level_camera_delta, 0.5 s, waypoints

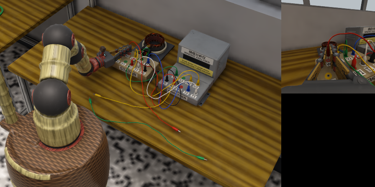R -64 1417 1667, 78 2 62, 62 0 -78, 10. Base. Camera 1511, 0 73 68, 100 -1 0

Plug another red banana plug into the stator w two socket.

R500511500500500500490 B500500500
